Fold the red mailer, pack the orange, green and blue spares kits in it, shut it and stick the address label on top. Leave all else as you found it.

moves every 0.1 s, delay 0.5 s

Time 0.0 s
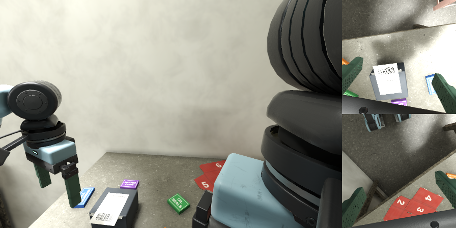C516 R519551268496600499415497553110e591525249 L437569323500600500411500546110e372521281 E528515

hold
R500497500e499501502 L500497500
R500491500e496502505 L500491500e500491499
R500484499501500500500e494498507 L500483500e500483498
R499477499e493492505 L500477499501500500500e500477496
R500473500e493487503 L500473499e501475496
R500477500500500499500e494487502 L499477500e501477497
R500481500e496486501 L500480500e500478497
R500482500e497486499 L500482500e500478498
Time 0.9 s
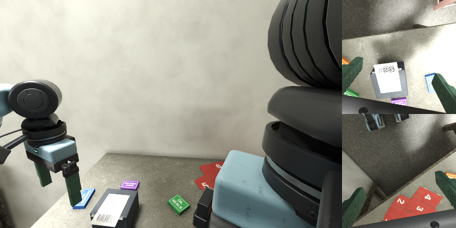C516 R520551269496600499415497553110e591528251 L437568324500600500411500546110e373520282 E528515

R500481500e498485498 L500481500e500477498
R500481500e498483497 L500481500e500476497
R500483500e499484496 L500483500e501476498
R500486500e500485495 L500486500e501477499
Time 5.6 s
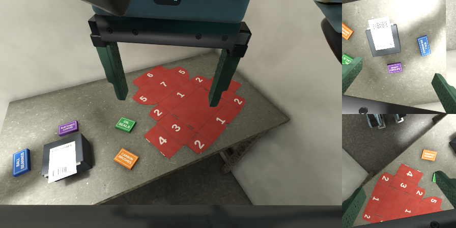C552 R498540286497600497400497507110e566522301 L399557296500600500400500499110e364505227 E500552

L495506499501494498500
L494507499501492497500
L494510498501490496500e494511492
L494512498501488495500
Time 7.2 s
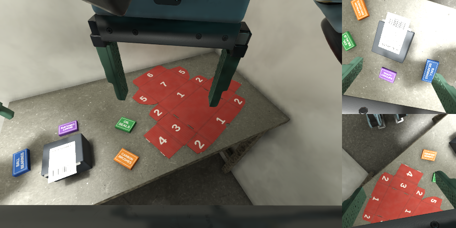C552 R498540286497600497400497507110e567522301 L398577296527596506419526448110e355533222 E500552

L541517509493493493500e506523528
L542515507493494495500e508518530
L541512506494495497500e509513530
L540510504494497498500e510509531
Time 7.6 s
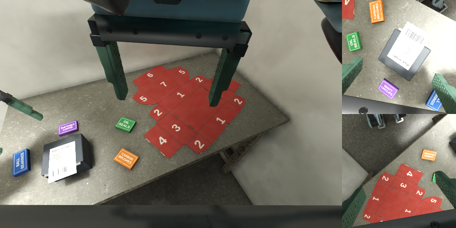C552 R498540286497600497400497507110e566522301 L410588299540592504433532432110e354546229 E500552

L538508502494497499500e511505530
L535507501495498501500e512502529
L532506500496498502500e513499528
L528506499496498503500e512497526
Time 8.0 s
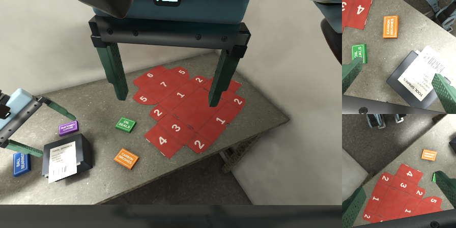C552 R498540286497600497400497507110e567523301 L427595303547588499444529423110e358555243 E500552

L525506498497499504500e512495524
L521505497497499504500e512493522
L517504498498499504500e511492519
L514504498499499504500e510494516
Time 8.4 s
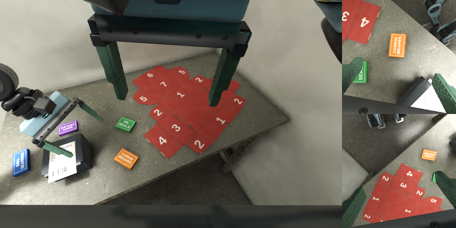C552 R498540286497600497400497507110e567523301 L443599304547588493447523418110e363556256 E500552

L511502498499499503500e509493513
L508503498499499503500e507493510
L506502499499499502500e506495508
L504501499e504496505
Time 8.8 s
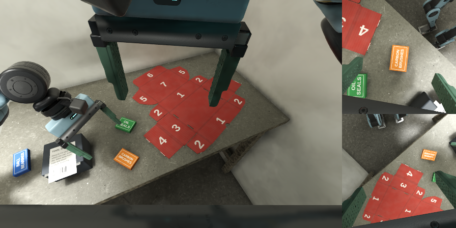C552 R498540286497600497400497507110e566523301 L455601303542590489448514416110e368553266 E500552

L502501499500500501500e501498502
hold
hold
hold
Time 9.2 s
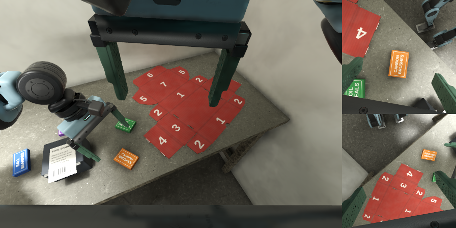C552 R498540286497600497400497507110e566523301 L459603303538592489448511415110e372550271 E500552

hold
R507514516501500500493e516497498 L501502500500499502497
R513527531503499500487e534494495 L502505500501499503494
R517532537504499500500e534492493 L503507500501499504500
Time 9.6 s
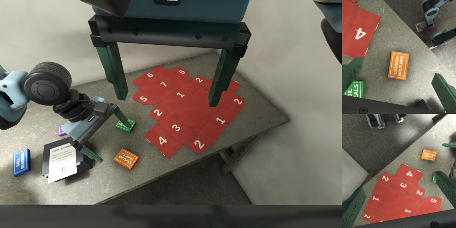C552 R498540286497600497400497507110e567523301 L459603302537592489448510415110e372550272 E500552

R517531537504499500493e531492492 L503506500502499504500
R516532537504499500500e526494493 L502508499501499504500
R515530537504499500493e520502495 L502506499501499504495
R516531537504499500500e515512499 L503507499501499504500
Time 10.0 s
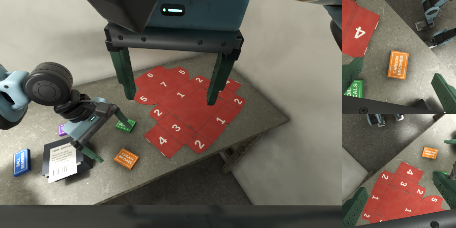C552 R502548295497600500400497506097e574522300 L460605302534593490449509415104e373550273 E500552

R516532537504499500494 L503507499501499504497
R516531537504499500500 L503506499501500504500
R515532537504499499493 L502507499501500504497
R515531537504499499500 L502506500502499504500
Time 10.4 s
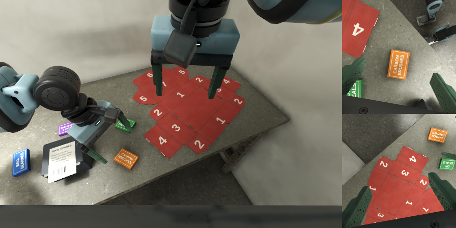C552 R508560310498600505400497504083e585520297 L461607302529595492450508414099e375550275 E500552

R516531537504499500493 L502507499502499504497
R516531537504499500500 L503507499501499504500
R516531537504499500494 L503506499501499504497
R515532537504499500500 L502506500501499504500
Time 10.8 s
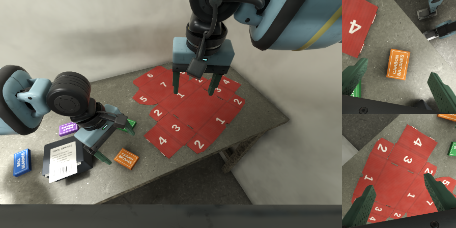C552 R515575326498599511400498502070e590529298 L462611302523597493450506414093e378551278 E500552

R515532537505499500493 L502507499501499504500
R515531537505499500500 L503507499501499505500
R516531537504499500493 L503507499501499505495
R515531537504499500500 L503506500501499504500
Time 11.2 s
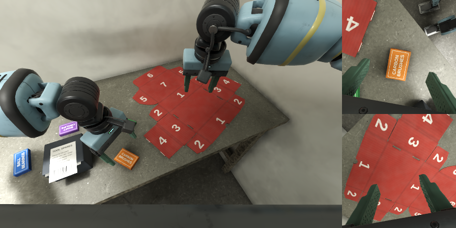C552 R522589343498599516400498501057e592537299 L463614302517598496451505413087e381552281 E500552

R515531537505499500494 L502506499501499504497
R515531537505499500500 L502507499502500504500
R515531537504499500493 L503507499502499504497
R514531538504500500500 L503507499501499504500
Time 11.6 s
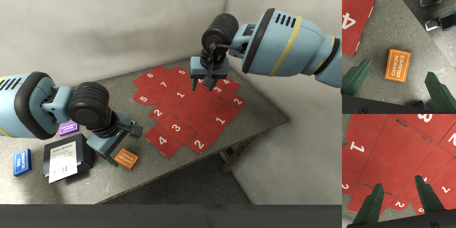C552 R530605361499597522400499498043e591545299 L464617301509600497452502412082e385553285 E500552

R513529535504500500500 L502506500501499503500
R508518521503499500500 L501504499500500502500
R502505507 L500501499500500501500
hold
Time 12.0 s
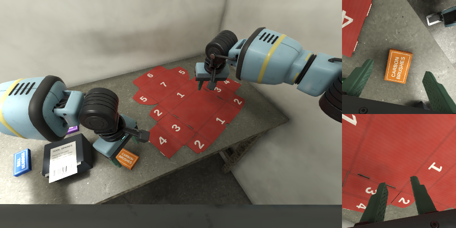C552 R537619378499596528400499497030e585553301 L465620301503600500453501412076e389554287 E500552

R498499500 L500500500
hold
L498503501
L490519506
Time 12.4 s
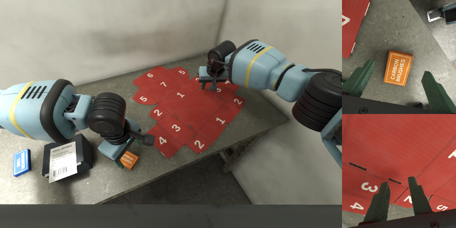C552 R541626385499595531400500496030e578558301 L466621301500600500454500411076e391555289 E500552

L482535510500499500500e491513492
L486532507
L494520503
L499514501500500500500
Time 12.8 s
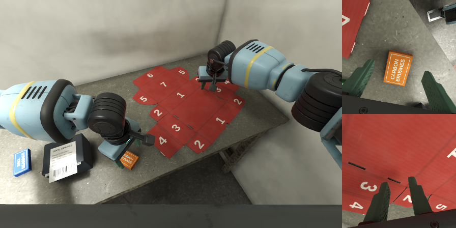C552 R540626385498595531400500496030e578558301 L465623301500600500454500411076e391555289 E500552

L499514500
L499509500
hold
hold
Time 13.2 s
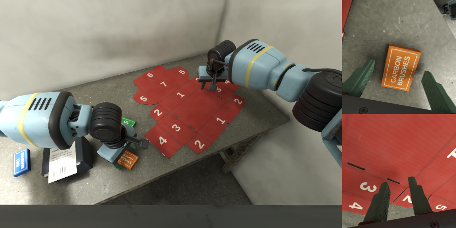C552 R540625385498595531400500496030e579558301 L460634303500600500455500411076e388559286 E500552

L500501500500500500497
hold
L500501500500500500497
hold
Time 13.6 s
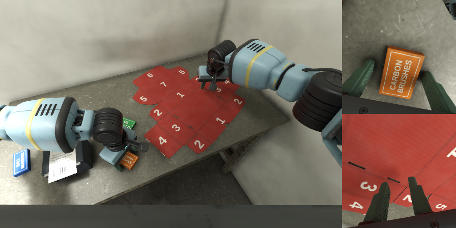C552 R540625385498595531400500496030e578558301 L460637304500600500455500411076e389561286 E500552

L500501500500500500497
hold
L500501500500500500497
hold
L500501500500500500497
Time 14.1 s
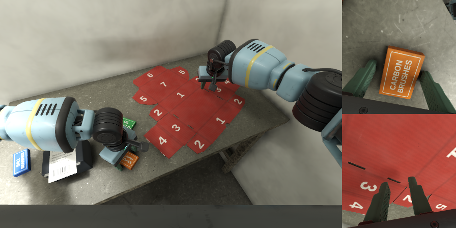C552 R540625385498595531400500496030e578558301 L460637304500600499455500411070e389561286 E500552

hold
L500501500500500500497
hold
L500501500500500500497
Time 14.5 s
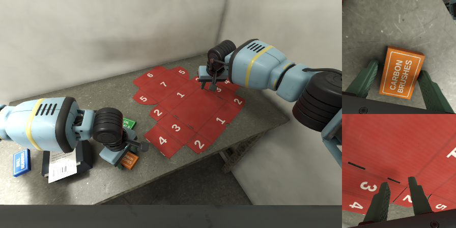C552 R540625385498595531400500496030e578558301 L460637304500600499455500411064e389561286 E500552

hold
L500501500500500500497
hold
L500501500500500500497
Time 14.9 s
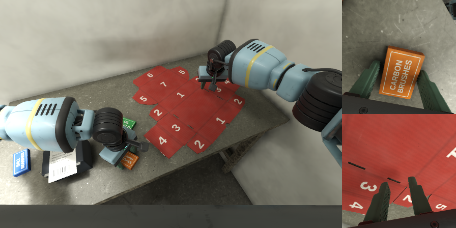C552 R540625385498595531400500496030e578558301 L460637304500600499455500411059e389561285 E500552

hold
L500501500500500500497
hold
hold
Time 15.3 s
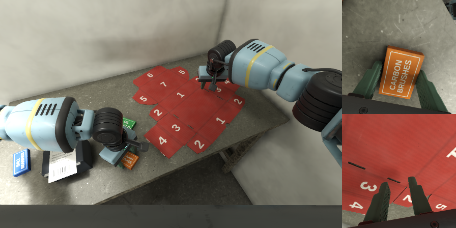C552 R540625385498595531400500496030e578558301 L460637304500600499455500411053e389561285 E500552

hold
L495487505
L489474511500501500500
L481475519500506500500
L474486524500510501500
L469494530500511501500e488488492
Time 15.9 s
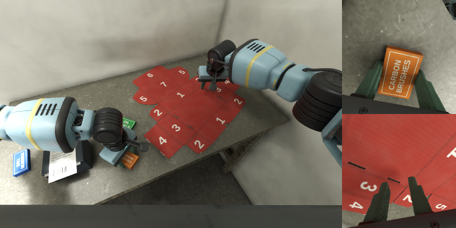C552 R540625385498595531400500496030e578558301 L460637304500600499455500411049e389561285 E500552

L466498533500511500500e489490492
L465499534500511500500
L465500534500512500500
L465500534500512500500
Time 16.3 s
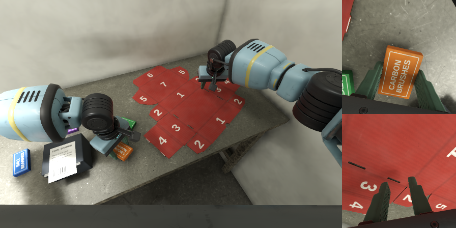C552 R540625385498595531400500496030e578558301 L452628311500600500447500415049e383556283 E500552

L464501534500512501500
L464501534500512501500
L465500534500512500500
L465500534500512500500
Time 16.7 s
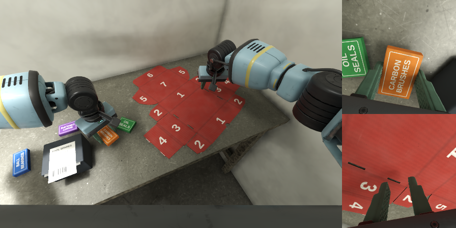C552 R540625385498595531400500496030e578558301 L437628326500600500434500425049e379553279 E500552

L465500533500512501500e509499509
L467503531500511501500e512500511
L470506530501511500500
L475514524501509500500
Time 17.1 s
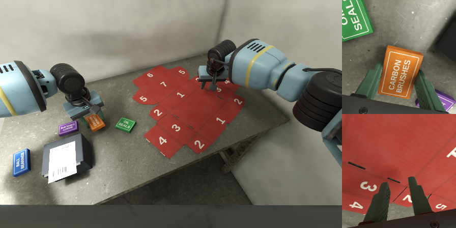C552 R540625385498595531400500496030e578558301 L421628341500600499421500438049e380553280 E500552

L482521517500505501500
L490520509500502501500
L497514503500501500516
L500507500
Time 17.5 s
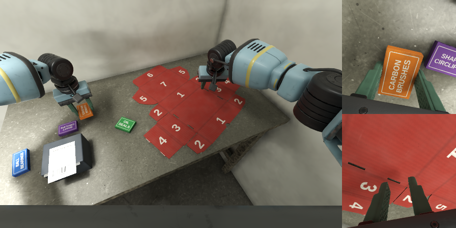C552 R540625385498595531400500496030e579558301 L406629355501600500412500453049e385554284 E500552

hold
hold
hold
hold
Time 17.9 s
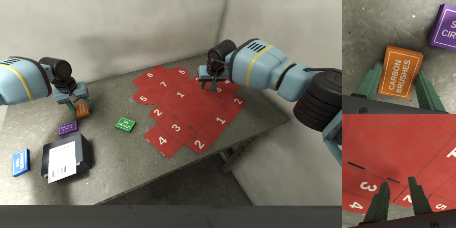C552 R540625385498595531400500496030e579558301 L401637360500600499410500457061e390559287 E500552

L508485497500499501500
L516471494500497501504
L527471491501490500500e491481496
L537481486500483500503
L545489483500481500500
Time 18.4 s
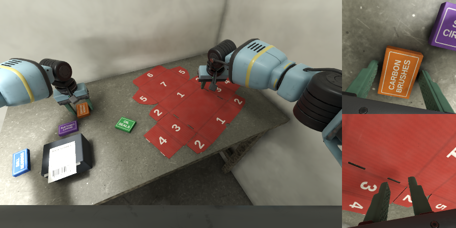C552 R540625385498595531400500496030e579558301 L401636359500600500410500457065e390559287 E500552

L549494482500481500503
L550494482500480499500
L550494481500480499503e510495508
L550495481500480499500e513495510
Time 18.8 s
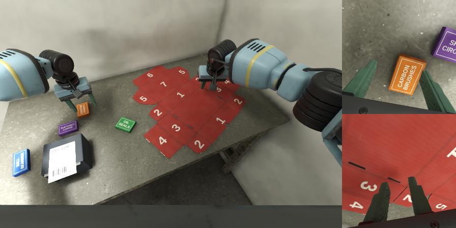C552 R540625385498595531400500496030e578558301 L415626355500600500419500442071e387553286 E500552

L551495482500480500503e517497511
L550495482500481500500e519499512
L547494483500482499500e519499511
L528497489500488499500
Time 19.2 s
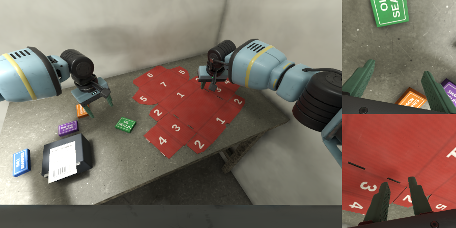C552 R540625385498595531400500496030e578558301 L434623347500600500437500423077e389551288 E500552

L509498496
L500501499
hold
L498503501
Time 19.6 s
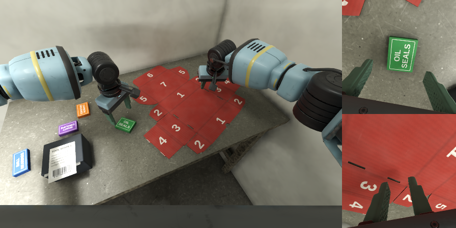C552 R540625385498595531400500496030e578558301 L458621339500600500463500407080e397550293 E500552

L490519504
L482535506
L485532504
L493521502
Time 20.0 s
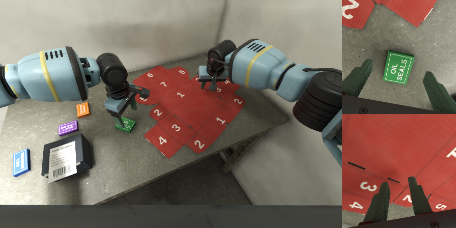C552 R540625385498595531400500496030e579558301 L458621338500600500465500406080e398550293 E500552

L498515500
L499514500
L499509500
hold
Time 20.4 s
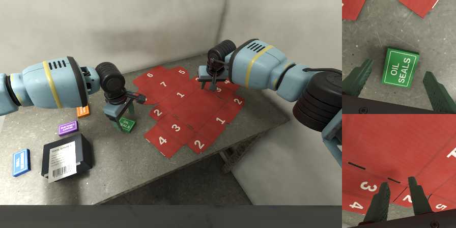C552 R540625385498595531400500496030e579558301 L453633340500600500465500406080e397556292 E500552

hold
L500502500500500501497
hold
L500502500500500500497
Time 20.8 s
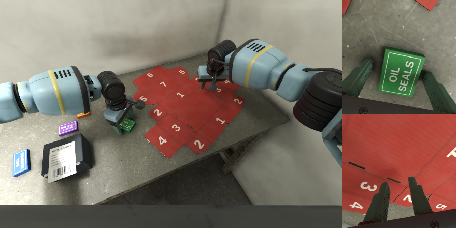C552 R540625385498595531400500496030e578558301 L452637340500600500465500406080e398559292 E500552

hold
L500502500500500500497
hold
L500502500500500500497
hold
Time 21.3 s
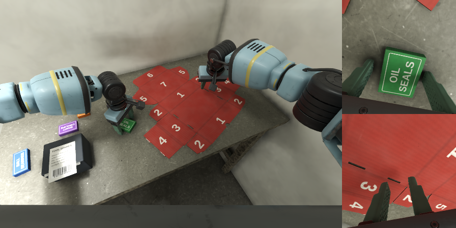C552 R540625385498595531400500496030e578558301 L452637341500600500465500406076e398559292 E500552

L500502500500500500497
hold
L500502500500500500497
hold
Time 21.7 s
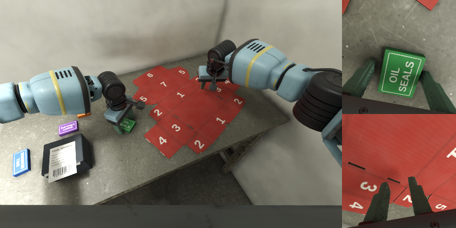C552 R540625385498595531400500496030e578558301 L452637341500600500465500406071e398559292 E500552

L500502500500500500497
hold
L500502500500500501497
hold
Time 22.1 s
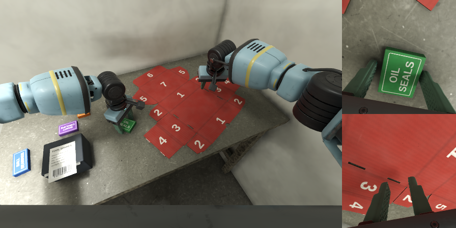C552 R540625385498595531400500496030e578558301 L452637341500600500465500406066e398559292 E500552

L499502500500500500497
hold
L500502500500500500497
Le501497501
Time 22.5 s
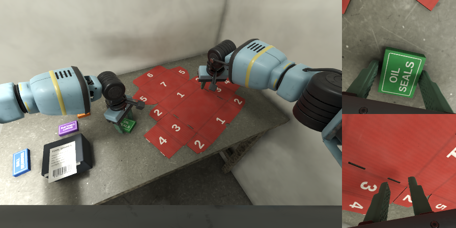C552 R540625385498595531400500496030e578558301 L452637341500600500465500406060e398559292 E500552

L500502500500500500497
hold
hold
hold
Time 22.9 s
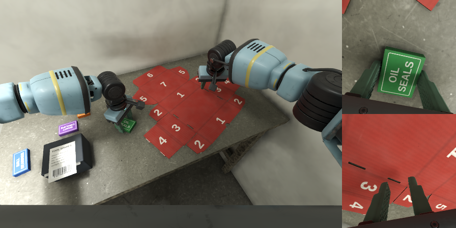C552 R540625385498595531400500496030e578558301 L452637341500600500465500406055e398559292 E500552

L495488504
L490476509500502501500
L485475515500510500500
L479484520500519500500
L473493525500523500500
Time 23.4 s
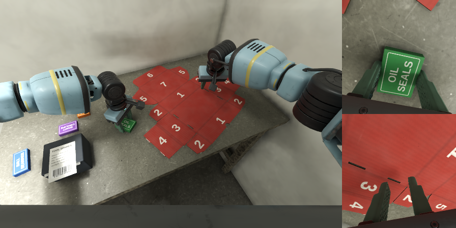C552 R540625385498595531400500496030e578558301 L452637341500600500465500406054e398558292 E500552

L470498528500523500500
L469500529499523501500
L469500529499523501500
L471503527500524500500
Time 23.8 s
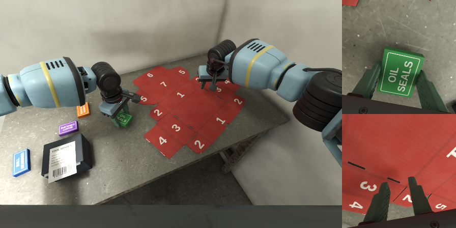C552 R540625385498595531400500496030e578558301 L447629345500600500455500411054e396554292 E500552

L473508524500523500500
L478515519500517501500
L485520515500510501500
L492519508501505500500
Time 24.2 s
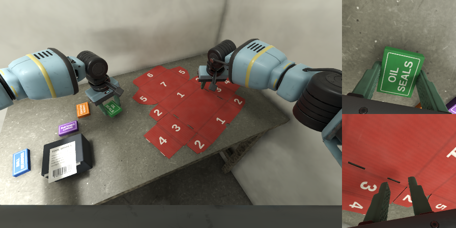C552 R540625385498595531400500496030e578558301 L432628359500600499424499435054e399555293 E500552

L497513503501501500516
L499507500
hold
hold
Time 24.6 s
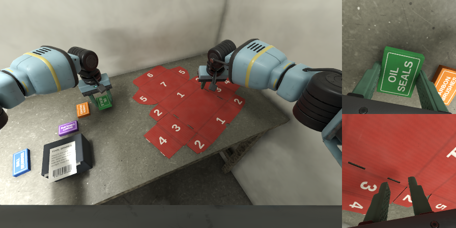C552 R540625385498595531400500496030e578558301 L423632367500600499411499455054e406560296 E500552

hold
hold
L506487498e494488500
L514473495500499500497
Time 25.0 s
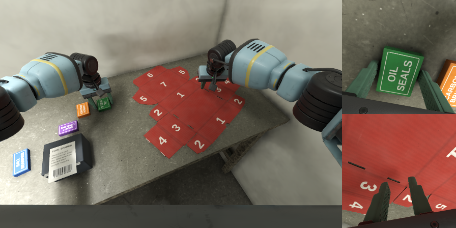C552 R540625385498595531400500496030e578558302 L421637369500600500410500457069e408562296 E500552

L522473491500495500500
L531485486500492500497
L538493484500490500500
L543497482500489500497e504495502
L545499481500490500500e508496504
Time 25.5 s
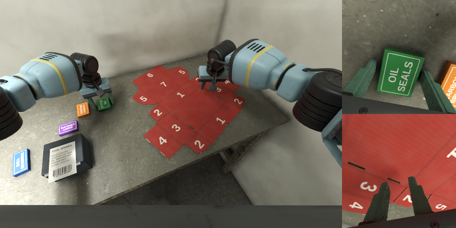C552 R540625385498595531400500496030e578558301 L423633368500600500410500457069e405557295 E500552

L546499481500490500497e511498505
L545500480500489499500e513500506
L545499481500489499497e515499506
L545500481500490500500e519500506
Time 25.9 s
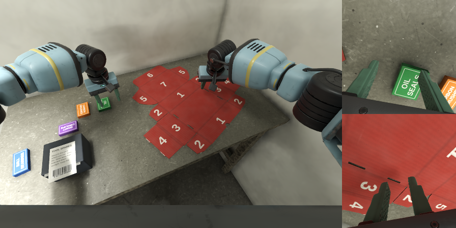C552 R540625385498595531400500496030e578558301 L438627362500600500416500446060e404554296 E500552

L545501480500490500497e521502506
L545499481500490499500e523501506
L545500480500490499497e525502506
L545500481500489500500e528502506
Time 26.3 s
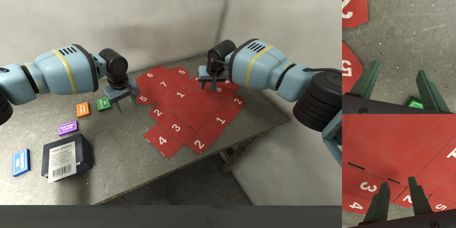C552 R540625385498595531400500496030e579558301 L460626352500600500427500432054e409553298 E500552

L545500481500489500497e529502505
L545499481500490499500e531502504
L542499482500491499497
L526500489500494500500
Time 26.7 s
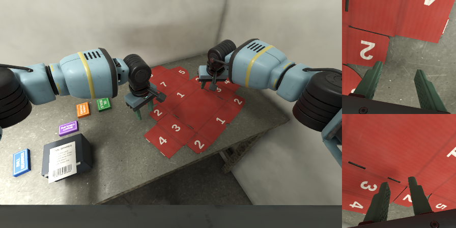C552 R540625385498595531400500496030e578558301 L480626344500600500438500421048e420554301 E500552

L508500497500498500497
hold
R500500500 L499500500500500500497
hold
